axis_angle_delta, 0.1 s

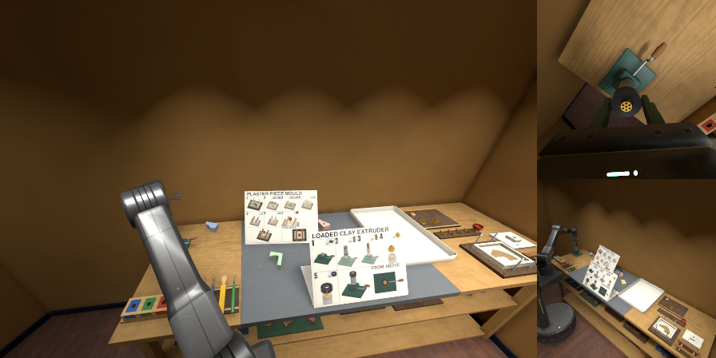R 756 215 161, 0 1 -100, -84 -54 0, 51. Base. Camera -81 -29 796, 84 -31 -45, -34 -94 0

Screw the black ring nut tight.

position: 0.0 -0.1 0.0; rotation: 0.00 0.00 -1.00 27.5; gripper: 4.1
base: 0.0 0.0 0.0
